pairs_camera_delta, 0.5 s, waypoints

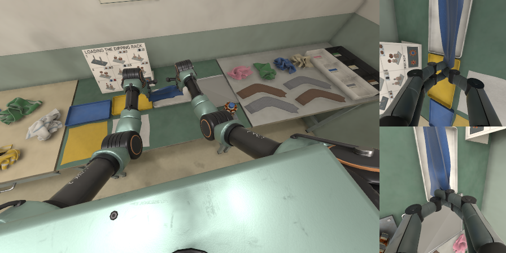R -68 -260 816, -17 2 98, -18 -98 -1, 0, tips 0 2 140, 12 -8 139, -12 5 146. L -259 -220 790, -6 0 100, 24 97 2, 0, tips 0 8 144, 12 -1 146, -12 0 145. Base. Camera 768, 0 -48 -88

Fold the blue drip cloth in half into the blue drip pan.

R: position x=-1 y=-4 z=+1 rotation rx=+1.3 ry=-0.4 rz=+0.1 thumb thumb_x=+0 thumb_y=+19 thumb_z=-14 index index_x=+0 index_y=-7 index_z=-5 middle middle_x=+0 middle_y=-24 middle_z=-14 | L: position x=-1 y=-4 z=+1 rotation rx=+1.3 ry=-0.3 rz=+0.4 thumb thumb_x=+0 thumb_y=-31 thumb_z=-21 index index_x=+0 index_y=+24 index_z=-14 middle middle_x=+0 middle_y=+22 middle_z=-14 | base forward=+0 left=+0 turn_left=+0.0
